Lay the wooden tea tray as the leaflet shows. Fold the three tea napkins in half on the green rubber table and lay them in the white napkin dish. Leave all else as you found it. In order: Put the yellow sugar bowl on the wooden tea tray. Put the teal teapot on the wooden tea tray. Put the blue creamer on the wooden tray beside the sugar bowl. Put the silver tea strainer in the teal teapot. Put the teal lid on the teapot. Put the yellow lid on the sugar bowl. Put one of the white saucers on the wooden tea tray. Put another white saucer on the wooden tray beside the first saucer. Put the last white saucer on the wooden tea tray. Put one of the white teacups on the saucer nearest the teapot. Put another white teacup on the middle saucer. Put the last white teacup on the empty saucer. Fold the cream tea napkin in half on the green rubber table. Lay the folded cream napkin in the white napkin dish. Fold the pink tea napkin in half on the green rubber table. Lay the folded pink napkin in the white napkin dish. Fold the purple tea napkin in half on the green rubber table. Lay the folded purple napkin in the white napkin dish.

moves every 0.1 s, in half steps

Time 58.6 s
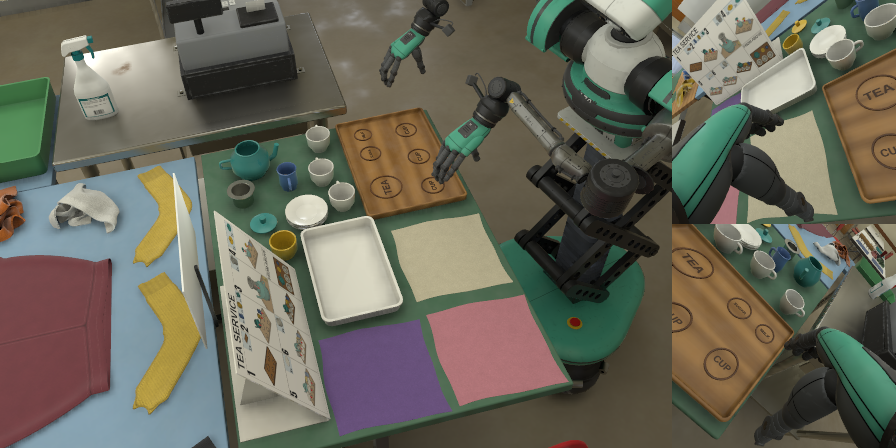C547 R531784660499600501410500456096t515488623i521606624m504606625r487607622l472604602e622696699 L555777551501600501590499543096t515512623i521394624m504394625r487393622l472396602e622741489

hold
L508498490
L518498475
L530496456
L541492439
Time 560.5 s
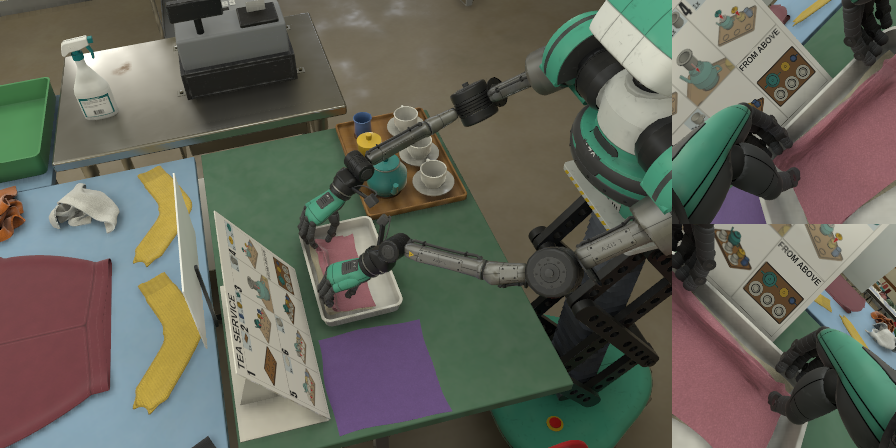C547 R468809525488599492412486455025t515527624i521566625m504567625r487567622l472569609e568751580 L481810483486599502599514499025t515473624i521433625m504434625r487434621l473431609e586748443

R500488500 L500488500
R500488500 L500488498
hold
hold
hold
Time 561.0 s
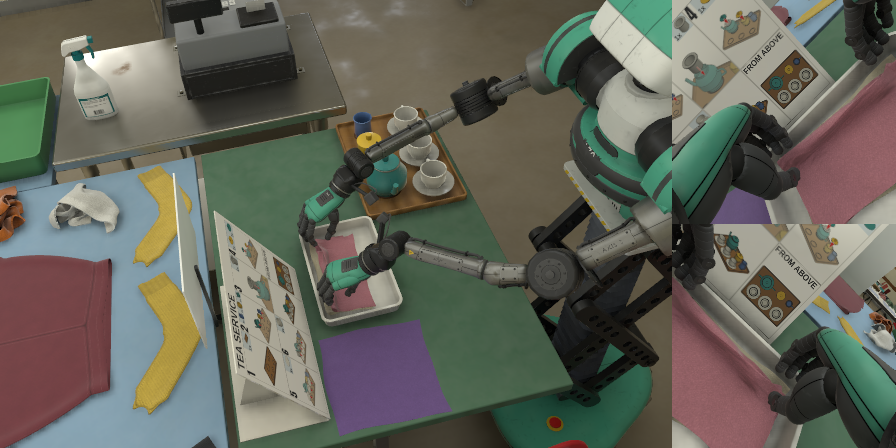C547 R468807526488599492412486455025t515527624i521566625m504567625r487567622l472569609e568751580 L481808483486599502599514499025t515473624i521433625m504434625r487434621l473431609e586748442

R507486495t500494500i500507500m500506500r500507500l500507500 L507486497t500506500i500494500m500494500r500493500l500494500
R513472489t500488500i500513500m500512500r500511500l500512500 L514474491t500511500i500489500m500488500r500488500l500488500
R521464480t500483500i500517500m500517500r500516500l500517500e502494517 L521466478t500516500i500484500m500484500r501487501l500485500
R528466469500500498500r500512500 L526464467500500498500t500513500i500487500m500487500r500487500
R529476453499502496500 L527476455501498496500r500492500l501495500
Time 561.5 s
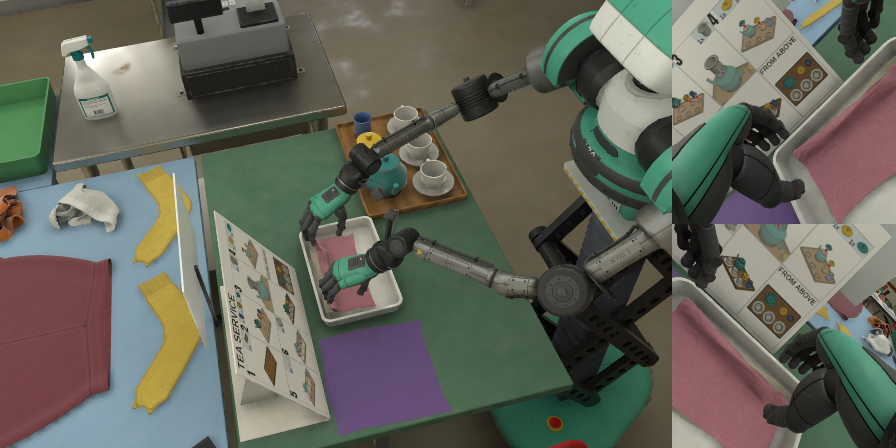C547 R472800520488599492411486456057t515511624i521583625m504583625r487583622l472586610e569750583 L486801477486599502599514499056t515489624i521417625m504417625r488418622l472416609e589750433

R530490441499504496500 L527490445501496494500l500497500
R531498435499504496500 L527496436503496495500
R531498435499502496500 L527498434503498495500e527502445
R531498435499502496500 L527500434503498495500l500499500e527498447
R529500435501504496500 L527500434501496494500e528498451
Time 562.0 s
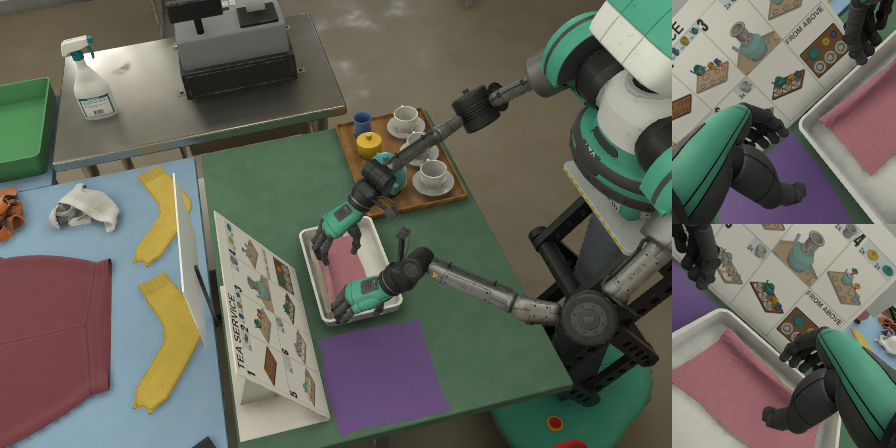C547 R481799503492599492409489459060t515509624i521584625m504584625r487584622l472587609e569754576 L493800460491600504600509502060t515491624i521416625m504416625r487415621l472413609e596751419

R529500435501504496500 L527500434501496496500e529498455
R531498435499502496500 L527500436503496497500
R531498437499502496500 L525498436503496495500
R531500437499504496500 L527500434503498495500
R529500435499504496500 L527498434503498495500
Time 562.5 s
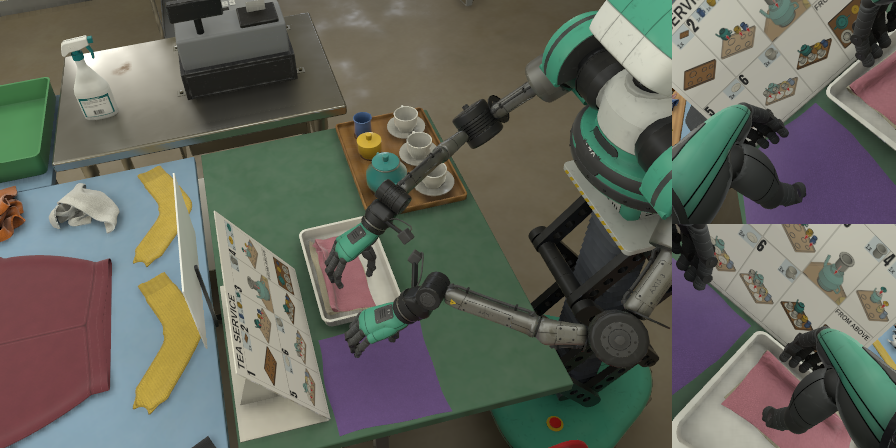C547 R489799485496600491408493462060t515509624i521584625m504584625r487584622l472587609e569756565 L501800442495600506600505506060t515491624i521416625m504416625r487415621l472413609e605750407

R529498435501504496500 L527500434501496494500
R531498437501504496500 L525500436501496494500
R531500437499504496500e496498456 L525500434501496494500
R529502437499502496500 L527500436503496497500
R528506439499502496500 L526506438503498497500
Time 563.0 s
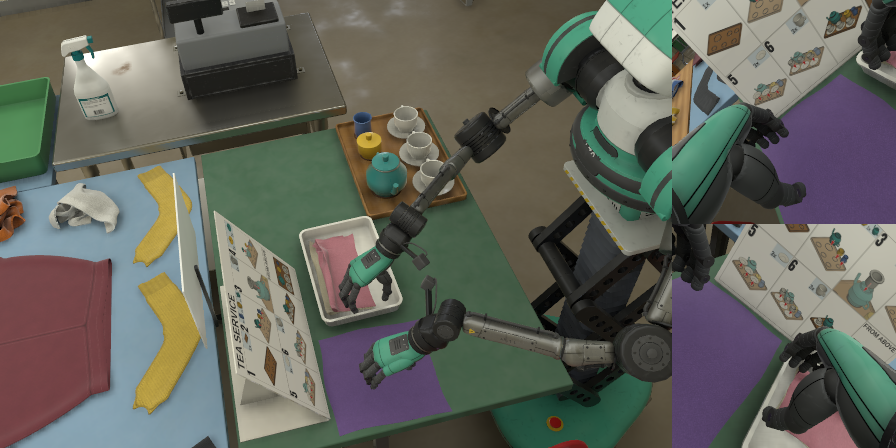C547 R497799469499600491407496465060t515509624i521584625m504584625r487584622l472587609e568757553 L507800426498600508600501509060t515491624i521416625m504416625r487415621l472413609e613748398

R527518445 L523520444501498496500
R523532452500502498500 L519532451
R516548465 L516548465
R511554478 L509554478e508506500
R507550489 L506550491
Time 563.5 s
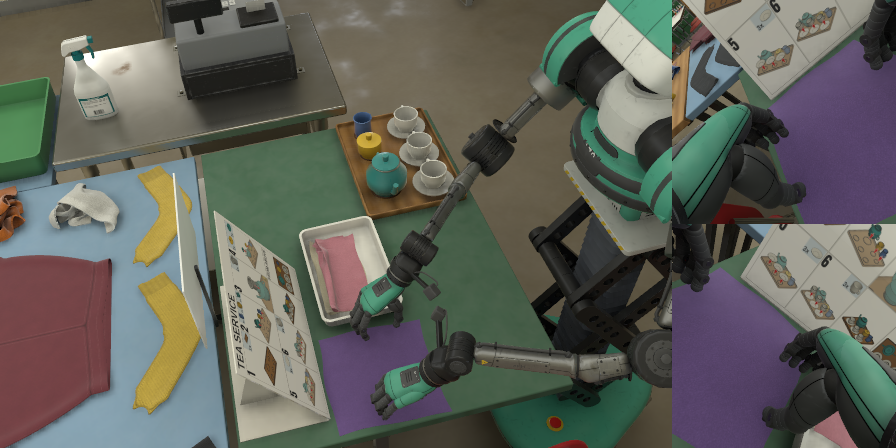C547 R502809457501600491406498466060t515509624i521584625m504584625r487584622l472587609e571758542 L512810415500600508599499510060t515491624i521416625m504416625r487415621l472413609e619748395

R503538497 L501536496500500500500
R500520500 L500520500
hold
hold
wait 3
R500502500 L500504502
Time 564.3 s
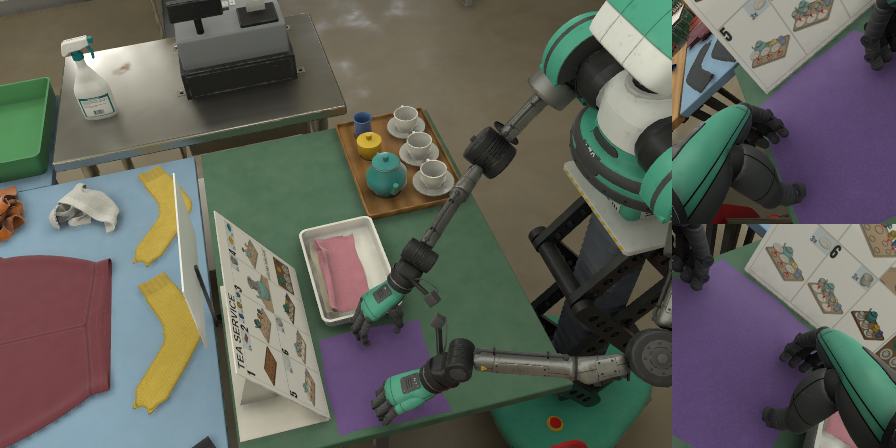C547 R502815457501600491406498466060t515509624i521584625m504584625r487584622l472587609e572758541 L512815414500600508599499510060t515491624i521416625m504416625r487415621l472413609e618749396

R500506500 L499508506
R502508500 L501510506
R502508500 L501508504
hold
hold
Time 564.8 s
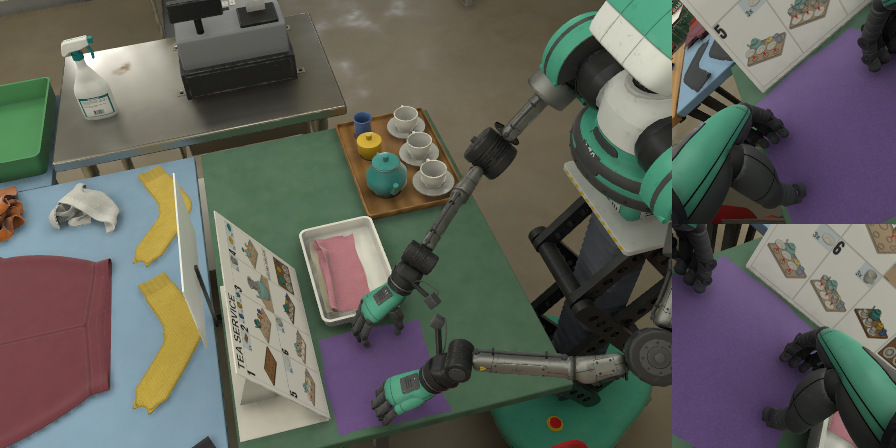C547 R502816457501600491406498466060t515509624i521584625m504584625r487584622l472587609e573759540 L512817415500600508599499510060t515491624i521416625m504416625r487415621l472413609e618750397

L500500500
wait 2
R500502500 L500502502
R500506500 L500504502
R500506500 L500506500
R500506500m500500501 L500506500
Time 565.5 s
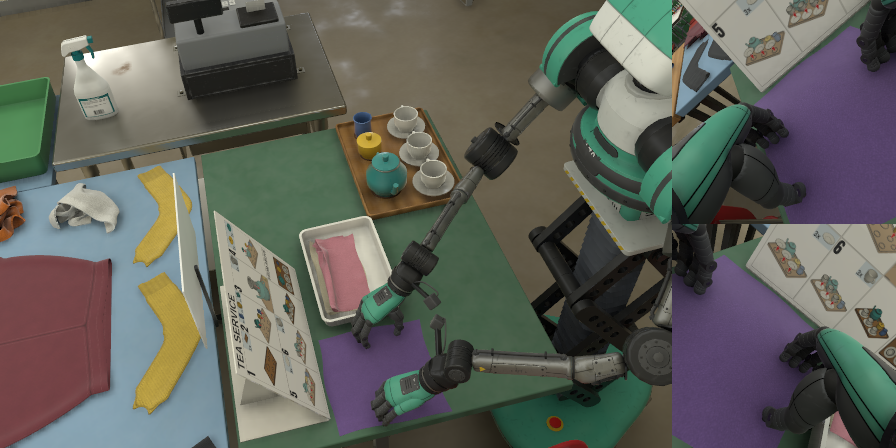C547 R502817457501600491406498466060t515509624i521584625m504584624r487584622l472587609e573759540 L512818415500600508600499510060t515491624i521416625m504416625r487415621l472413609e618750398

R500508500500500500500 L500506500
L500508500
Rt501501501m500501501
L502508500
Lm500499501
R502508500t501502500m500502501
L500508500
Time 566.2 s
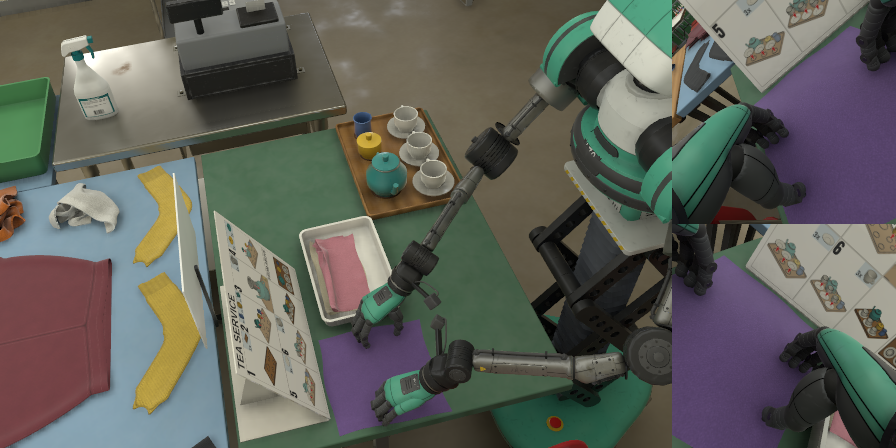C547 R502817457500600491406497466060t515509625i521584625m504584625r487584622l472587609e573758540 L512819415499600508599500510060t515491624i521416625m504416625r487415621l472413609e618751398

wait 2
Lm501498502
hold
L502510500
Rt501501500 L502510500
Rm500502500 Lm500497501
hold
L502510500500500498500
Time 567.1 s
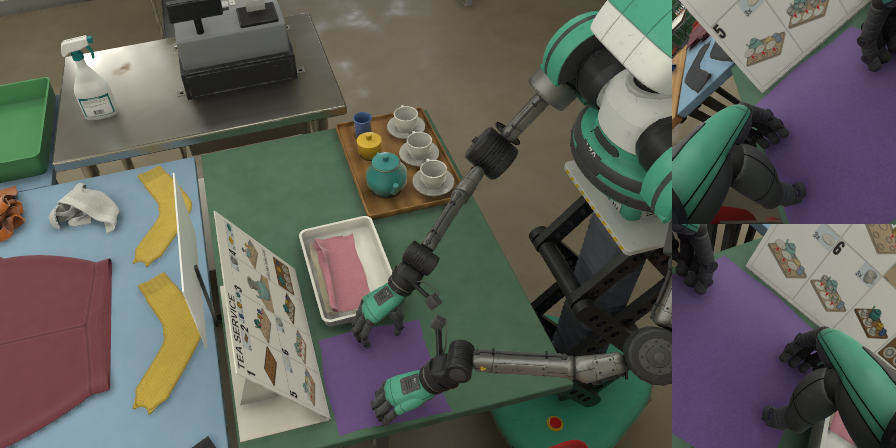C547 R502817457500600491406497466060t515510624i521584625m504585625r487584622l472587609e573759540 L512819415499600508599501510060t515491624i521416625m504417625r487415621l472413609e618751398

L502510500498500500500m500497501
L502508500498500502500
L502508500498500502500m500497501
Lm500497501
hold
Rt501500500m500501501 Lm500497500
hold
L500508500
Lt501501501m500498500
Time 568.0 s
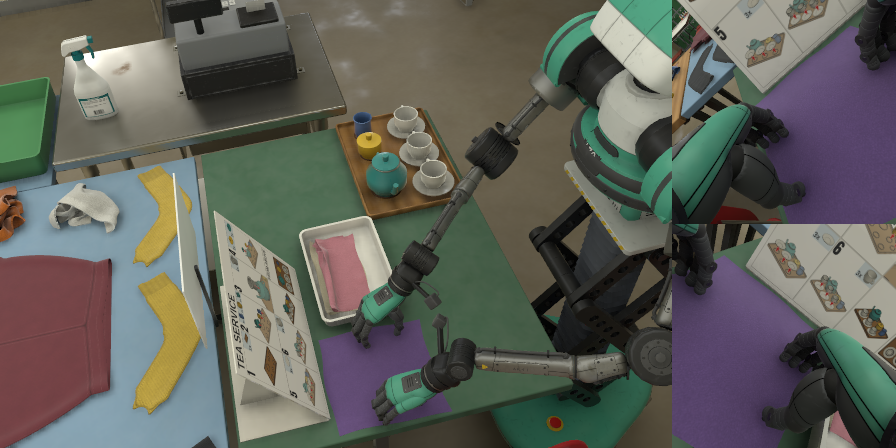C547 R502817457500600491406497466060t515509624i521584625m504584625r487584622l472587609e573759540 L512819415497600506599502510061t514490624i521416625m504414626r487415621l472413609e618751398

hold
Rm500502501
Rt502501500 Lt502502500m500502499
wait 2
L500508500m500501500
hold
Rt501501501 L500508500500500500500
L500508500498500498500t502502500
hold
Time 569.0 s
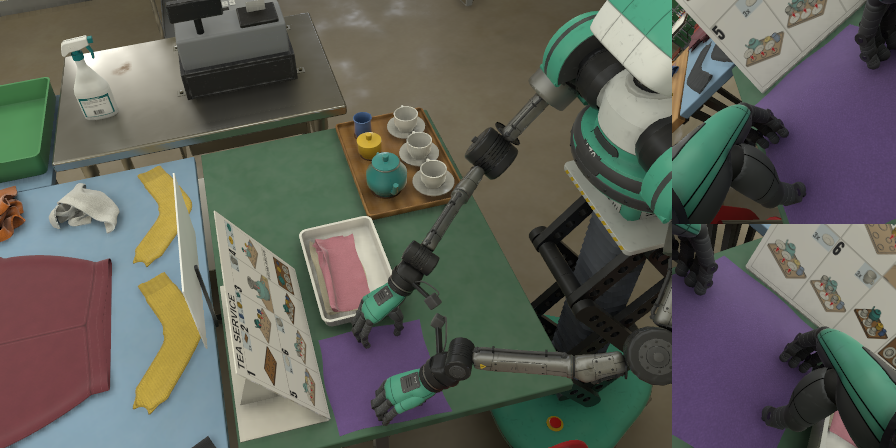C547 R502817457500600491406497466060t515509625i521584625m504584626r487584622l472587609e573759540 L512819415499600505599501510060t515491624i521416625m504416625r487415621l472413609e618751398

Rm500503500
L502508500
hold
Ri500498500m500499500r500496500l500496500 L502510500
Rt500505499i500496500m500497500r500494500l500493500
Rt501510499i500493500m500496500
Rm500495500r500496500
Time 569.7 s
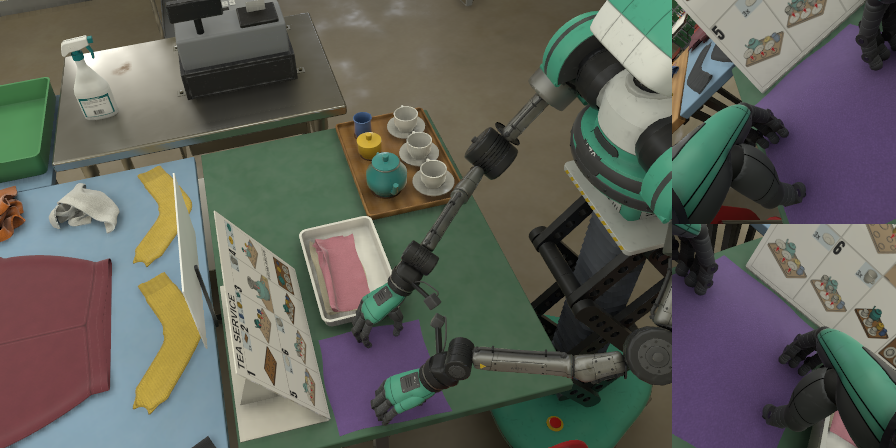C547 R502817457500600491406497466054t515513624i521579625m504584625r487579622l472580610e573759540 L512819415499600505599501510060t515491624i521416625m504416625r487415621l472413609e618751398

Rt500507500i500496500m500495500r500496500l500497500
Ri500498500m500494500r500495500l500496500 Lm500500501
Rt500502500m500494500r500495500l500495500
Ri500499500m500494500
Rt500501500r500497500l500497500
R500508500i500499500 Lt502499500i500502500m500502500r500502500l500502500
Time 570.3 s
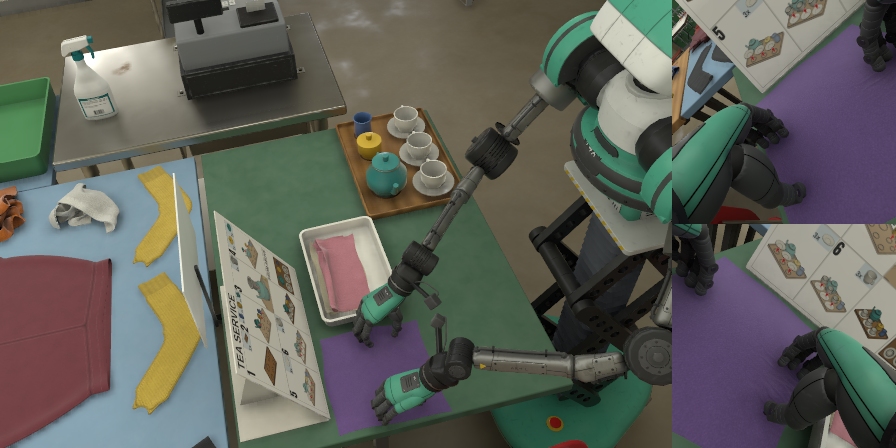C547 R502817457500600491406497466048t515515625i521576625m504580625r487572622l472574609e573759540 L512819415498600505599501510060t515491624i521416625m504416625r487415621l472413609e618751398

R498508500t500508499i500496499m500494499 L500510500t501495500i500505500m500505500r500505500l500505500
R498508500500500500500t501516498i500492499m500492499 L496510499t500495500l500505500
R496510499t501521496i500490499m500491499 L494508499i500505500m500505500r500505500l500505500
R492508498t501521496i500491499m500493499r500498500l501498500 L494508499t500499500i500505500m500505500r500505500l500505500
R490508498500500502500t501519496i500493499m500494499r500496500l501495500 L492510498i500505500m500505500r500505500l500505500
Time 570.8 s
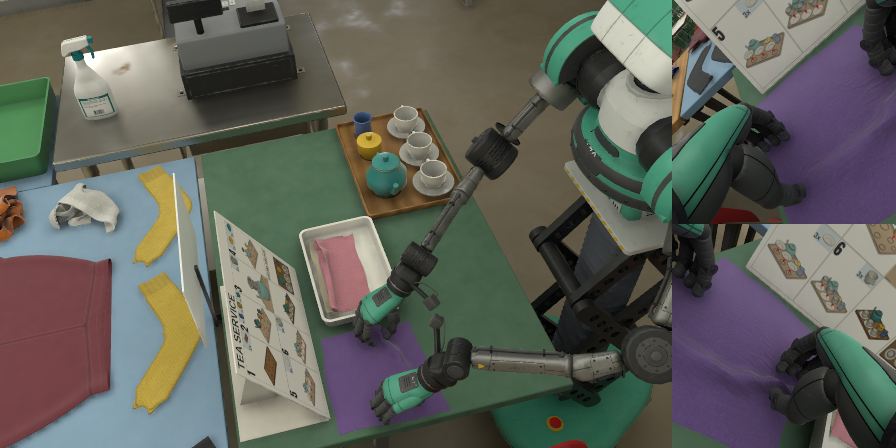C547 R501817456500600491406497466019t516533621i521565624m504570624r487570622l472573610e572758539 L511819415499600505599501510056t515493624i521423625m504420625r487423622l472421609e617751399

R492506498t501510498i500493499m500493500r500494500l500493500 L492510498i500505500m500505500r500505500l500505500
R494506499t500506499i500494499m500495500r500494500l500494500 L496508499t500498500i500505500m500505500r500505500l500505500
R494508499500502500500t500505499i500495499m500495500r500494500l500495500 L496508499502500502500t500497500i500505500m500504500r500505500l500505500
R494508499500502500500t500505499i500495499m500495500r500494500l500495500 L494508499i500505500m500504500r500505500l500505500
R494508499m500496500 L492508498i500505500m500504500r500505500l500505500
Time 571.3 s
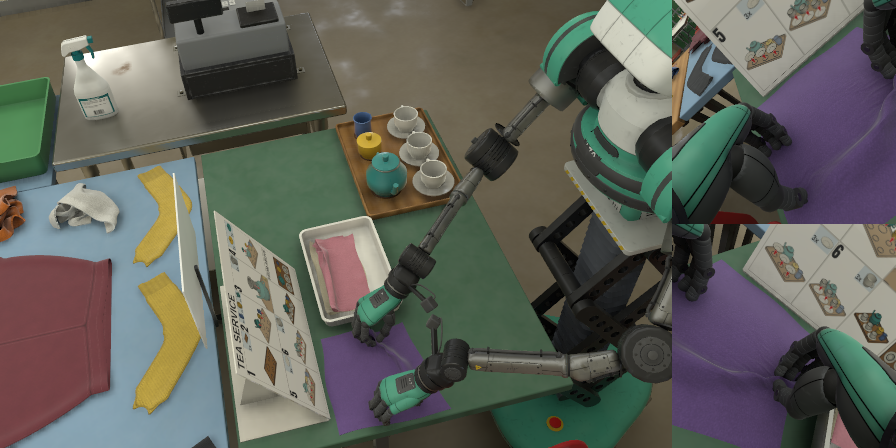C547 R499817456498600490406495466004t516541620i521558623m504562623r487562622l472563610e572757538 L509819415498600506599501510054t514497624i521430625m504427625r487430622l472429609e616751399

R494510499500500500500t500505499i499496500m500496500r500496500l500496500 L492508498500500502500i500505500m500504500r500505500l500505500
R494510499t500506498i499495499m500496500r500496500l500497500 L492506498t501496500i500505500m500504500r500505500l500505500
R494510499500500500500r500497500l500497500 L492506498i500505500m500504500r500505500l500505500
R494510499t500507498i500493498m500497500r500497500l500497500 L490508498i500505500m500504500r500505500l500505500
R494508499498502500500m500498500r500498500 L490508498i500505500m500504500r500505500l500505500
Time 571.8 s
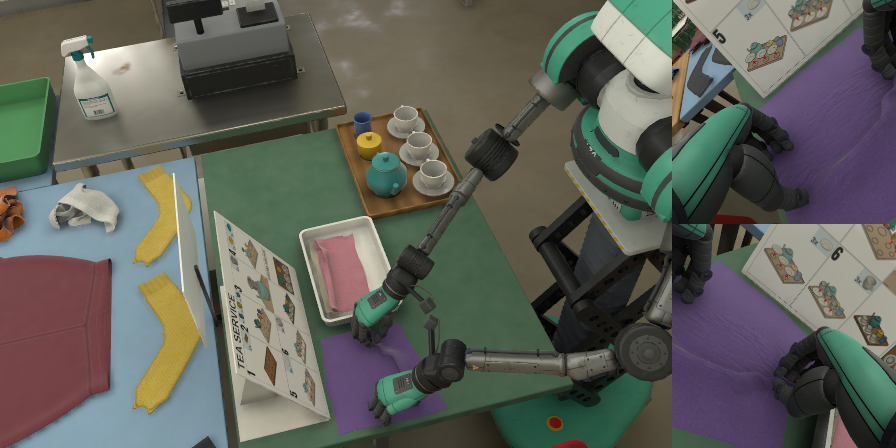C547 R498817455497599490406494466000t516542620i521557624m504557623r487557621l472559610e572756536 L508819415498600505599502510048t515498624i521438625m504433625r487438622l472436609e614751400

R492508498t500507498m500498500r500498500l500498500 L490508500499500504500i500505500m500504500r500505500l500505500
R492510498500500500500t500508498i500492498m500498500r500498500l500498500 L490506500i500505500m500504500r500505500l500505500
R490510498500500502500m500498500 L490508498i500505500m500504500r500505500l500505500
R492508498t501509497i499491497m500498500r500499500 L488508497t500496500i500505500m500504500r500505500l500505500
Rt500509497m500498500r500499500l500498500 L488508497501500504500i500506500m500504500r500505500l501505500
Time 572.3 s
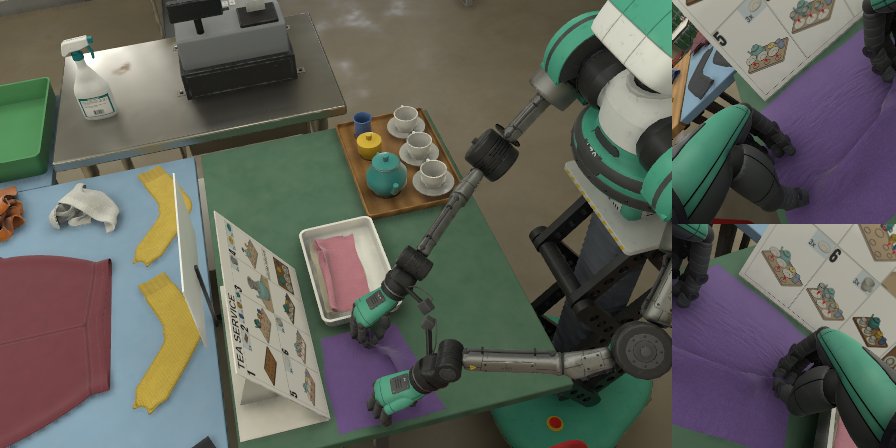C547 R497817455496599489406492466000t517543621i521556624m504555623r487554621l472556610e572756536 L506819415497600505599502510042t515498624i521445626m504438625r487445622l472443609e613751401

Ri499491497m500498500 L488508497i500506499m500504500r500505500l501505500
R498510502r500499501 L490508498i500506499m500504500r500505500l500505500
Rt501510496m500498500 L492506498t500496500i500505499m500504500r500505500l500505500
Rl501499500 Lm500504500r500504500
Ri500490497m500498500r500499500 L494506499m500504500
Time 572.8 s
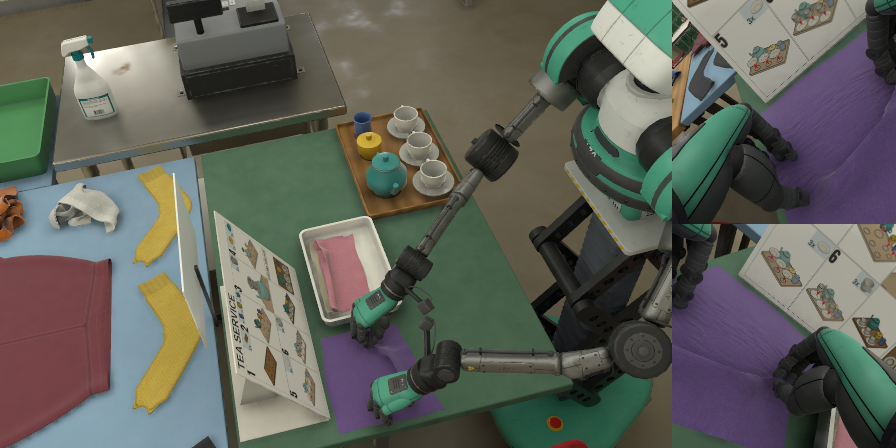C547 R496817454495599489406492466000t516542621i520556625m504554623r488552621l472554610e572756536 L505819415496600505599503510035t516499624i521452625m504445625r487452622l472451609e612751402

Rt501511496 Lm500505500
Rm500498500 Lm500505500
Rt501512496m500497500r500499500l500499500 Lm500505500
Ri499490496 Lm500505500
Rt501513495r500499500 Lt500485500i499502499m500500499
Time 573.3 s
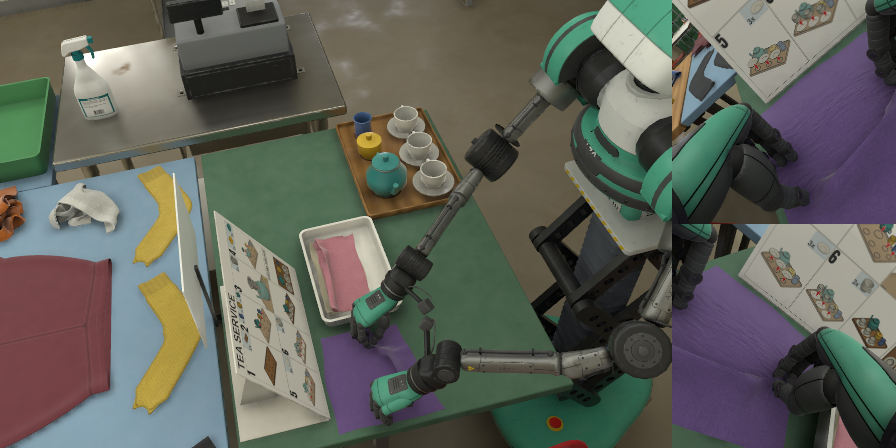C547 R496817454495599489406492466000t516542622i521556625m504553624r487551621l473553610e572756536 L505819415496600505599504510031t516498624i521453625m504451625r487453622l472451609e612751402

Ri499489496r500499500l500499500 Lt500476499i499506498m500502499
Lt501468497i499509496m500504498
Lt501468496i499508496m500506498
Rm501497499 Lt502474495m501506498
R500512502 Lt501485496i499502499
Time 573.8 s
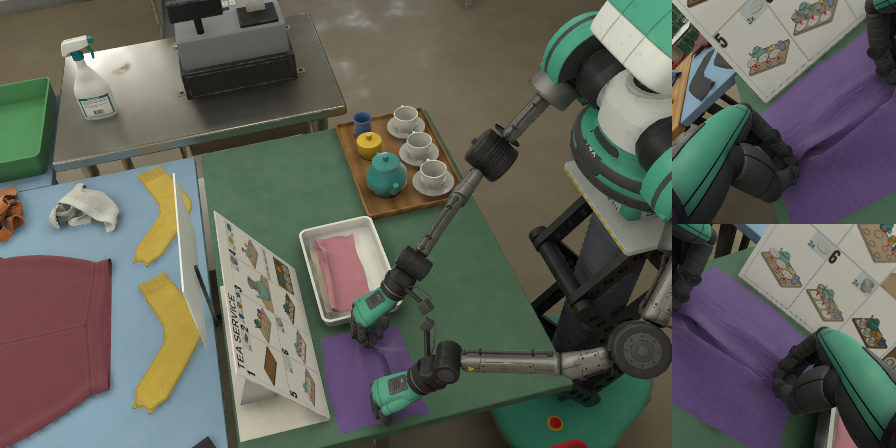C547 R496817454495599489406492466000t516542622i521556625m504553624r487550621l473552610e572756536 L505819415495600505599504510000t516471622i520461621m504456623r487453622l472451609e613751402

Lt501488497
Lt501489497m500501500
hold
L498500500t501491498
L498496500t501498500i501498501m499491503r499492501l498493501
L498492498t500509502i501480504m499473506r499481501l497482502
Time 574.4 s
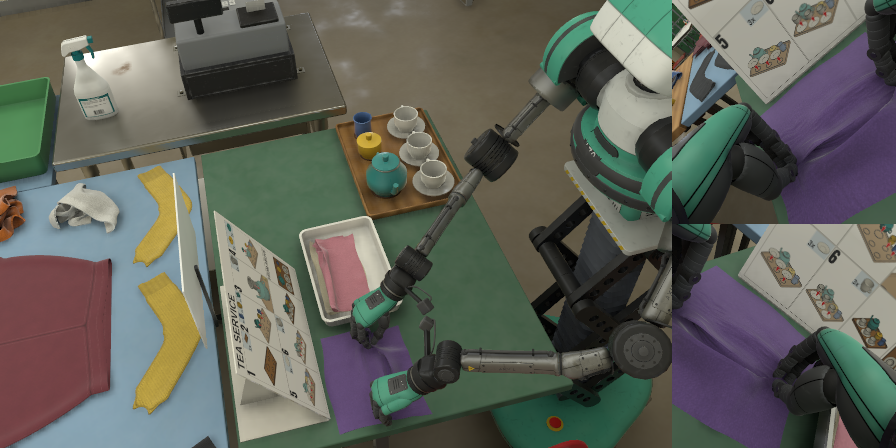C547 R496817454495599489406492466000t516542622i521556625m504553624r487550621l473552610e572756536 L505818415495600505599504510000t515468623i519456623m505454624r487450622l471448610e613751402

L498488498t500517502i501467503m499467504r499472500l500470500
L498486500t500517502i501470502m500472500r501473500
L498488500i501483500r501484499
L498492500i501490499m500493498r501493499l501493499
L498494500
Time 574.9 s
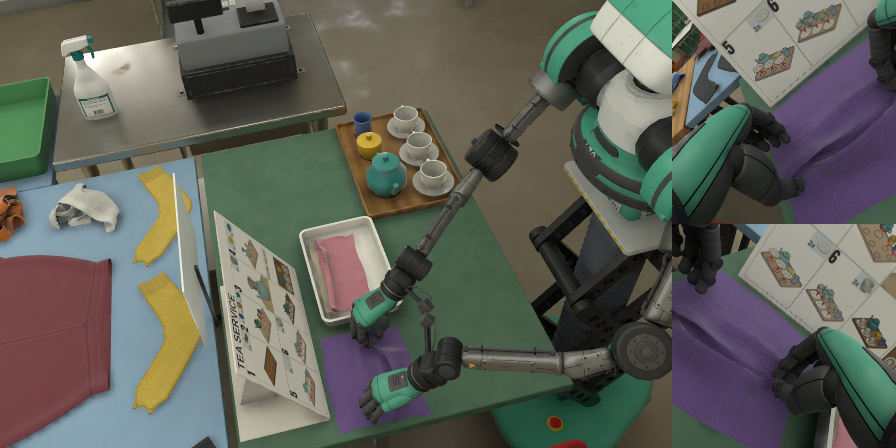C547 R496817454495599489406492466000t516542622i521556625m504553624r487550621l473552610e572756536 L505815415495600505599505510048t515485625i521423626m504421625r487421622l472419610e613750400

L498496500
hold
hold
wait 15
L500504498499498504500
L504506499498498508500
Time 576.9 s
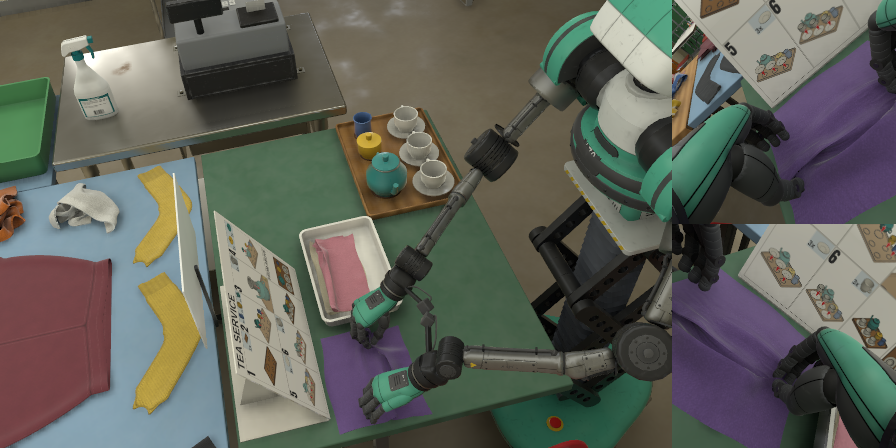C547 R496817454495599489406492466000t516542622i521555625m504553624r488550621l473552610e572756536 L505815415494600505599506510050t515486625i521420625m504421625r487420622l472418609e614750400

L506510499498500510500
L508512500500500510500
L504512499501500506500
L500510500
L498506500
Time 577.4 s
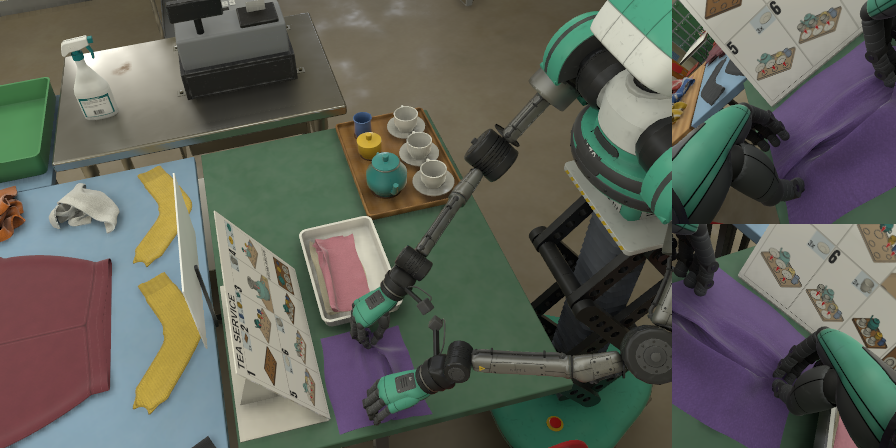C547 R496817454495599489406492466000t516542622i521555625m504553624r487550621l473552610e572756536 L506817415487599504599512511050t515486625i521420625m504421625r487420622l472418609e617752400

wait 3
L498502500i500501500l500501500
R502510502t500504498i500497498m500504501r499507501l498506501
R504508501t499486502i500512500m500515502r500515501l498514501 L498504500
R506508501t499474502i500517500m500520501r500524501l499524500 Lt500500499
R505506503500500500500t498471503i500524500m500525502r501521500l501523499
